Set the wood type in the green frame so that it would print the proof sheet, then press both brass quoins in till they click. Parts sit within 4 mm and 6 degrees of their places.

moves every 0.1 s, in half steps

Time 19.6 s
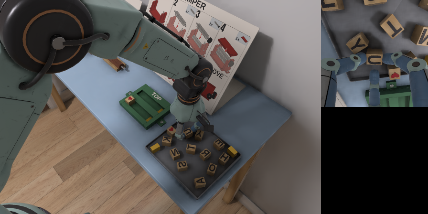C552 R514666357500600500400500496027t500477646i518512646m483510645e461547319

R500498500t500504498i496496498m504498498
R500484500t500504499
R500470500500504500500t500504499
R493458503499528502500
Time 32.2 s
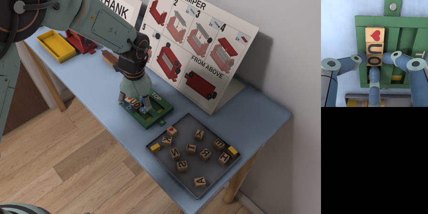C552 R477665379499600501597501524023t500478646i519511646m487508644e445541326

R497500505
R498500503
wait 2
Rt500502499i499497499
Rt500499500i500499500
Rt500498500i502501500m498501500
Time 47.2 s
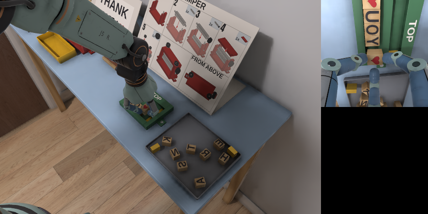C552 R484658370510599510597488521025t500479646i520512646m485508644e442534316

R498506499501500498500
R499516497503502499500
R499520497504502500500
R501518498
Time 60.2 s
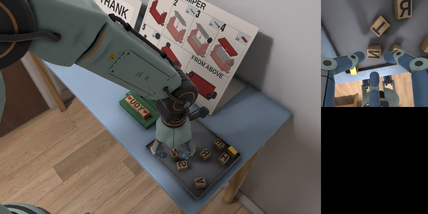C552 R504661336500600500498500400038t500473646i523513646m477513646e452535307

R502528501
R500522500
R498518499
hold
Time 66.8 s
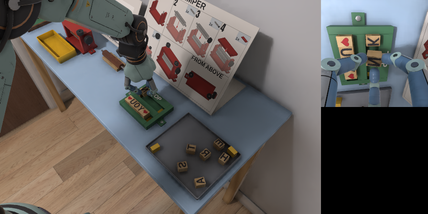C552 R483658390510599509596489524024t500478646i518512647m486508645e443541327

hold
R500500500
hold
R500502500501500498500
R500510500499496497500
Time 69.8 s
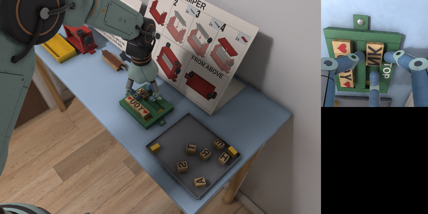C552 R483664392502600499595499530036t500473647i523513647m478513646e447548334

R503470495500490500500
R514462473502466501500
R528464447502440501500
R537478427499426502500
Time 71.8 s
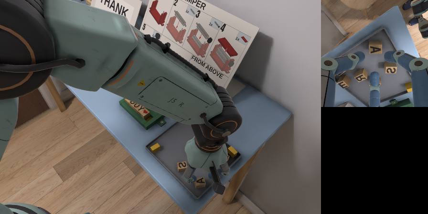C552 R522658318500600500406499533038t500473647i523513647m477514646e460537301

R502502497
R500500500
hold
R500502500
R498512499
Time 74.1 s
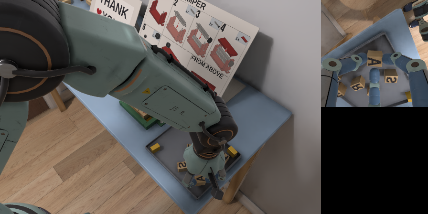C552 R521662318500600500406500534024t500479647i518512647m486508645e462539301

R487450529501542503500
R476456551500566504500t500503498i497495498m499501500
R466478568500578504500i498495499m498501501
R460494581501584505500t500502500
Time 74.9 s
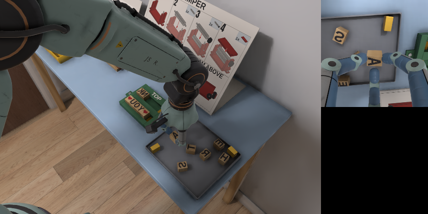C552 R506655348497600504492495600024t500478647i519511647m486508644e453536309

R459500583505586503500t500504499m499501501
R459500583505588503500
R457500582506588501500
R457500582507586500500t500503499i498496499
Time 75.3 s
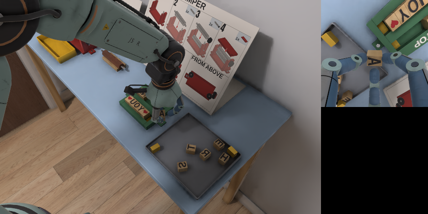C552 R497655366501600509554492584025t500478647i519511647m484509645e449536314

R457500582507586500500i498497499m499501500
R458502580507584500500t500502499m498501501
R461506577505582499500i498498499
R467512562504570500500
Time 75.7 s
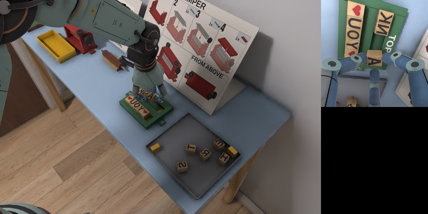C552 R488656383508599510592489537027t500478647i519512647m483510646e445538321

R482516538503548499500
R492514516503526499500i498497499
R496506507503510499500
R500502500
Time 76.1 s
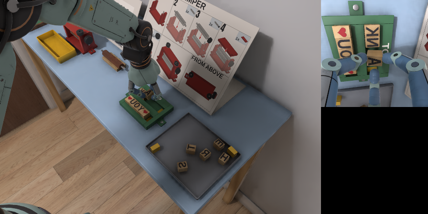C552 R486658387510599510597488520027t500478647i519512647m483510646e444540325

hold
hold
R498510499498496499500
R498520499498492496500
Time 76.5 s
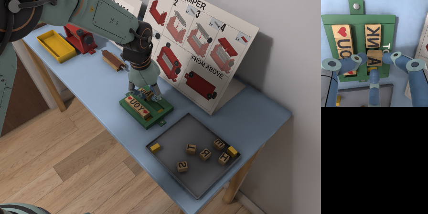C552 R486660386510599509597488522027t500478647i519512647m483510646e445540325

R500520500
R501514498
R499508497
R497506498499500502500
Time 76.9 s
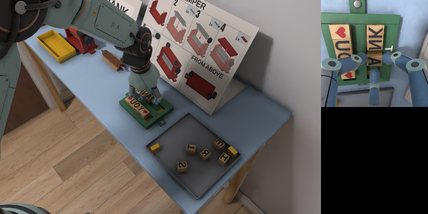C552 R486662386511599509596487524027t500478647i519512647m483510646e445542327

R500506500493500508500
R504508505488500512500
R506512506487500513500
R503510507490500513500
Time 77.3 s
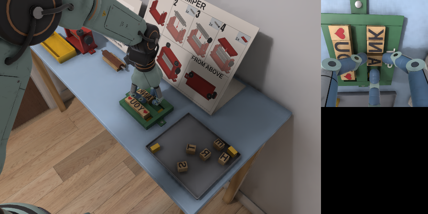C552 R487665387503600501597497524027t500478647i519512647m483510646e448545330

R499504506
R497500505t500503499
R498500503i498496499
R499500502
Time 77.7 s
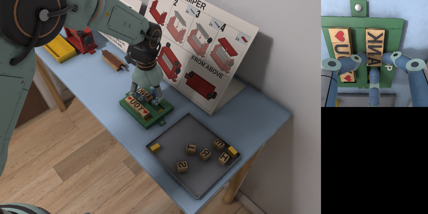C552 R486665387501600500597499524027t500478647i519511647m483510646e449547331

hold
hold
hold
Rt500501500i499498500
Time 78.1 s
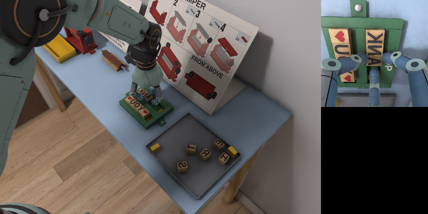C552 R486665388501600500597499524027t500478647i519511647m483510646e449547331

Rt500499500i499500500
Rt500498500i502501500m498501500
Rt500496500i504502500m496502500
Rt500496500i505502500m495503500
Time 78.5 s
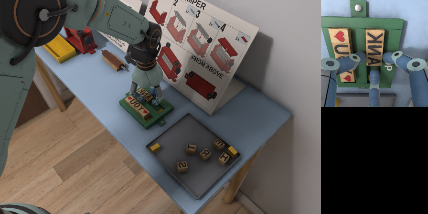C552 R486665388501600500597499524033t500474647i521513647m480511646e449547331

hold
Ri502501499
Ri500500499m498501500
R500492500t500501499
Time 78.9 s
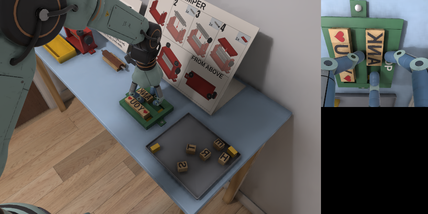C552 R486665388501600500597499524038t500472647i524514647m477513646e449547331

R500478500
R513466487500498500500
R533462464499496502500
R554470446499494502500
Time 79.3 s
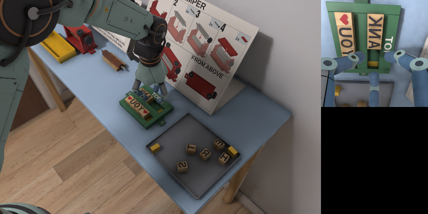C552 R491657383500600500596500526038t500473646i524514647m477514646e449544327

R567486433500494500500
R571496429500494500500
R572500427498494499500
R572502427498494499500
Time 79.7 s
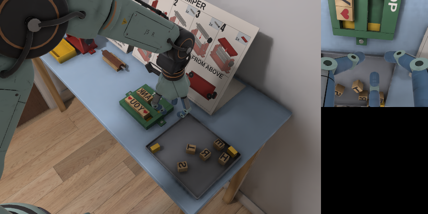C552 R506656367500600500595500531038t500473646i524514647m477514646e454543321

R572502427498494499500
R573500425500494500500
R572498427500494500500
R571500429498494499500
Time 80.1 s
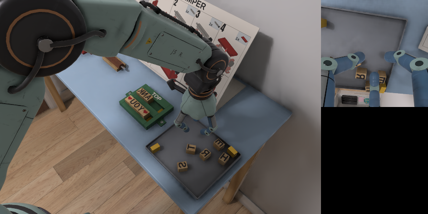C552 R522656351500600501593500536038t500473646i524514647m477514646e461544314

R570502428498494499500
R570502428498494499500
R568500431498494499500
R555504444500496500500
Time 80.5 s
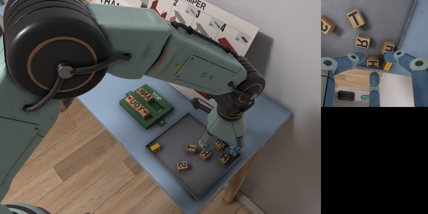C552 R537657336500600500592500540038t500473646i524514647m476514646e469547309

R536506463
R520508479498498499500
hold
hold
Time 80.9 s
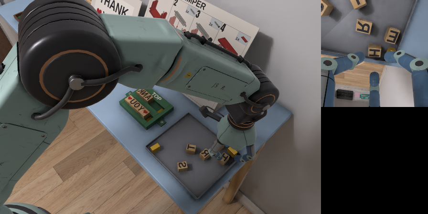C552 R541658332500600500591500541038t500473646i524514647m477514646e472550307

R500500500
hold
R499506502500502500500
R497518505
R497528505500502500500
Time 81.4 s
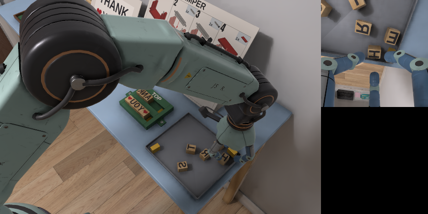C552 R541659332500600500592500540038t500473646i524514647m477514646e472550308

R499530502
R500526500
R500520500
R503514499
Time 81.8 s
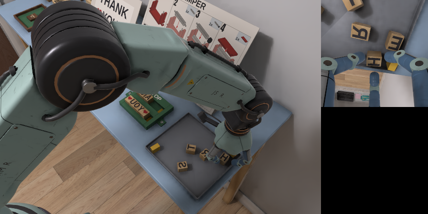C552 R541665333500600500592500540038t500473646i524514647m477514646e474553308

R507506492
R508500491
hold
hold
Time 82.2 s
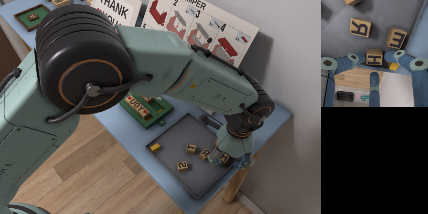C552 R542666331500600500592500540038t500473646i524514647m477514646e475554308

hold
Rt500504500i496498500m504498500
hold
Rt500504500i496497500
Rt500501500i498499499m501499500
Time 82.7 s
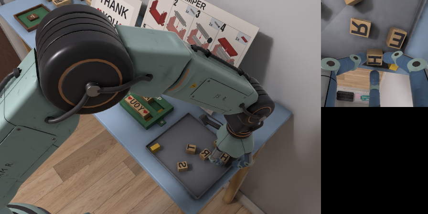C552 R542666331500600500592500540030t500477646i520512647m480512646e475553308

Rt500504499i494497498m505497498
hold
R500492500i495496498
R500476500t500504498m502499499
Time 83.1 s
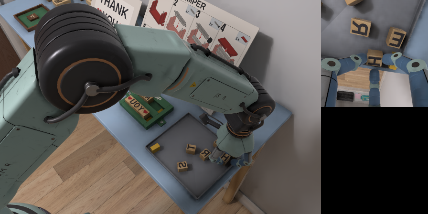C552 R542665331500600500592500540025t500478646i518512646m484509644e475553308

R488458512501502498500i497495499
R470448531503504499500t500504499m501499500
R446454554504504498500
R430478570504506498500
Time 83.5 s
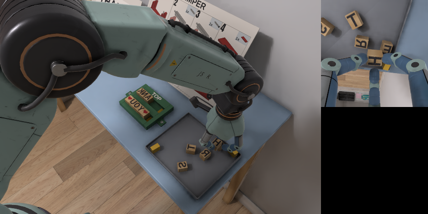C552 R533655340502600502593498537024t500479646i518512647m485508644e467546309

R420494578504506498500
R418500581505506496500i496494498
R418500581505508496500
R415500582505508499500
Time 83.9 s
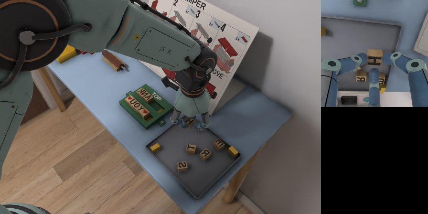C552 R516655357505600504595494532024t500478646i518512647m485508644e457541314

R417498583505506499500
R417500583507506497500
R420502578505506496500
R422504574505506496500
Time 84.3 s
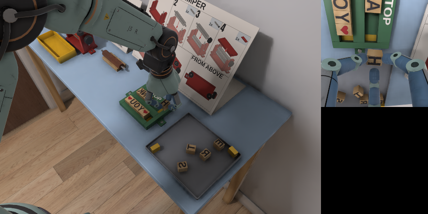C552 R498655375509599507596490527024t500478646i518512647m485508644e449539319

R437510562504506498500
R460518539503504499500i497494497
R481516519
R494508506
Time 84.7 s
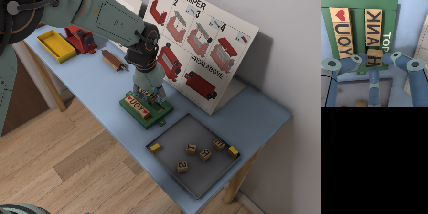C552 R490658383510599509596488524024t500478646i519511646m485508644e446540324

R500502500502500501500
hold
hold
R500510500498496499500
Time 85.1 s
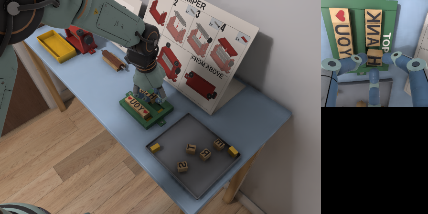C552 R490658383510599509596488524024t500478646i519511646m485508644e446540323

R498520499498494499500
R500520500498494499500
R500514500
R498508499499500502500
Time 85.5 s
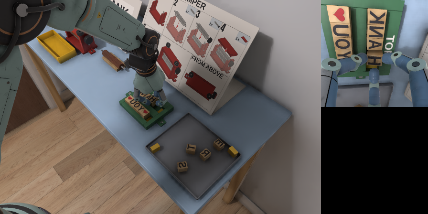C552 R490662383510599508595488528024t500478646i519511646m485508644e447541325

R498506496498500503500
R500508500493500508500
R504510505488500512500
R506510506488500512500
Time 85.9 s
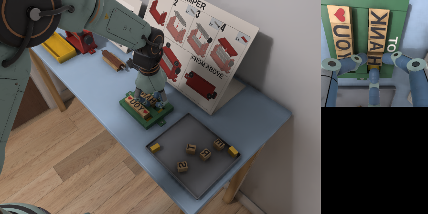C552 R490664383503600502596496528024t500478646i519511646m485508644e449544328

R503510507491500511500
R499506506494500506500
R497502505
R498498503500500500500i497495499
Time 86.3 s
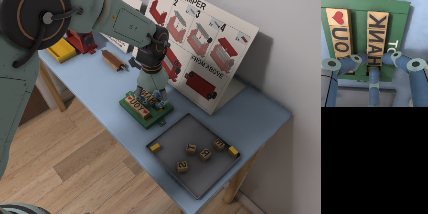C552 R490665384500600498596501528024t500478646i519511646m485508644e451547330

R499500502
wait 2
Rt500503499i498496499
Rt500501500i499499500
Rt500499500i501501500m499501500
Rt500497500i503501500m497502500
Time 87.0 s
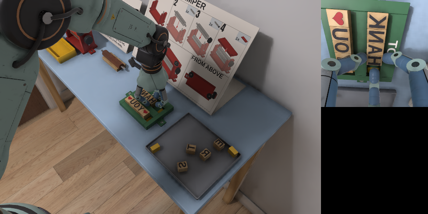C552 R490665384500600499596501528026t500477647i520512647m485508644e451547330

Rt500496500i504502500m496502500
hold
Ri502501500
hold
R500498500
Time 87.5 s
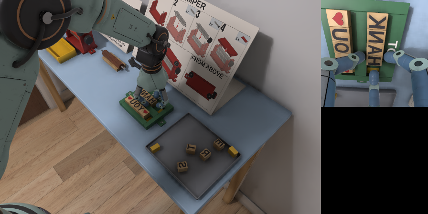C552 R490665384500600499596501528033t500474647i523514647m481510644e451547330

R500484500500498500500
R502470497500490500500m498501501
R513464482500462500500m497502502
R525466463500432500500m496503502
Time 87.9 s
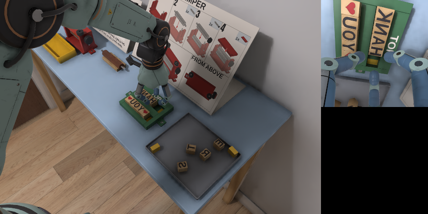C552 R492659381500600499588501547035t500473647i523514647m479511646e450545328

R536476449500416500500
R542490442500414500500
R543498440500412500500m499501500
R543500440500412500500
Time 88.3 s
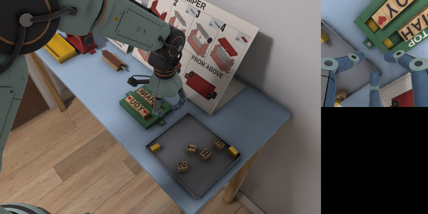C552 R500656369500600500541500591037t500473647i523514647m477513646e452541321

R543500437500410500500
R545500438500410500500
R543500440498410499500
R542502439498412499500
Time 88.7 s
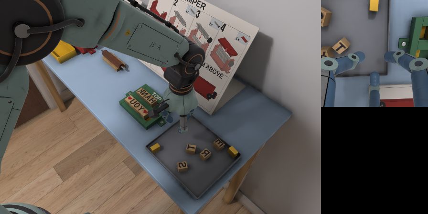C552 R510656355500600500475500597037t500473647i523514647m477514646e455540315

R541502441500414500500
R538502446500420500500
R528506461498440499500
R517508475498462499500
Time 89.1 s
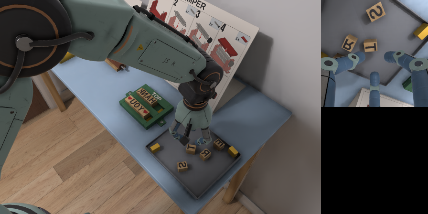C552 R517657345500600500431500572037t500473647i523514647m477514646e459541311

R509504489498482499500
R502500497500494500500
hold
hold
